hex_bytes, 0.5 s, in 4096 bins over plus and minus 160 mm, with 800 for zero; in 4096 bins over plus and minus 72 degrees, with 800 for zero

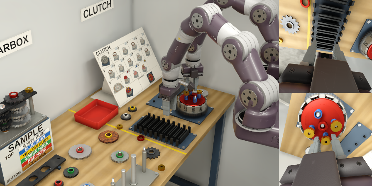R 246 904 1626, 0 100 0, -99 0 -14, 32. L 128 884 1401, 1 100 0, 54 0 84, 45. Base. Camera 1019, 0 50 87, 100 0 0

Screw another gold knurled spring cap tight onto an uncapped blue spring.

8007FA8028038047D8FBD800800800800800800852800800800
